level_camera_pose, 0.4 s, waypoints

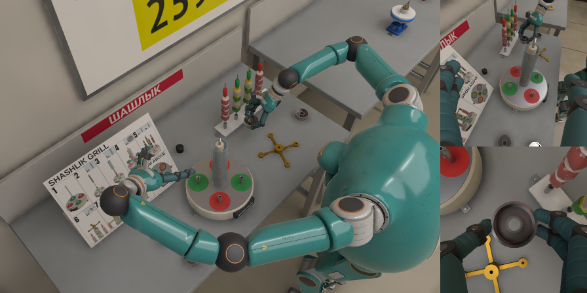R 125 1189 1018, -50 86 -8, -18 -1 98, 50, tips 0 -34 145, 12 33 146, -12 33 147. L -148 927 637, 40 47 79, 89 0 -46, 126, tips 0 75 145, 12 -74 147, -12 -74 147. Base. Camera 1334, 0 80 60, 100 0 0
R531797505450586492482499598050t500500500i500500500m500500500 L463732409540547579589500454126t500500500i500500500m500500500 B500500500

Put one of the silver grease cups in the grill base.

R507797474460586469438500578036t500513497i500489498m500489498
